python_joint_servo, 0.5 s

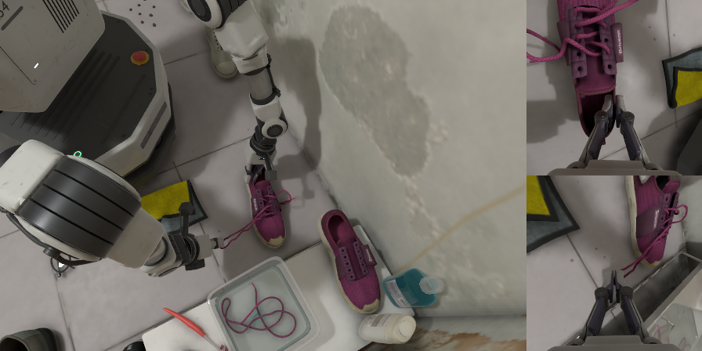R joints 102 9 106 125 -32 -70, 520 -207 87, 31 42 -85, 82 33 46, 2. L joints 96 -20 75 52 -30 -88, 538 6 63, -11 -35 -93, -85 -45 27, 4. Torso joints 30. Camera 648 -360 947, -8 40 -91, 95 32 5
right.servo_j([1.778, 0.158, 1.842, 2.174, -0.563, -1.225])
right.gripper.move(0.002)
left.servo_j([1.678, -0.349, 1.304, 0.903, -0.528, -1.528])
left.gripper.move(0.004)
torso.move(0.030)

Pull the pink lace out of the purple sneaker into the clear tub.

right.servo_j([1.778, 0.155, 1.844, 2.190, -0.565, -1.242])
right.gripper.move(0.018)
left.servo_j([1.680, -0.348, 1.307, 0.913, -0.526, -1.539])
left.gripper.move(0.000)
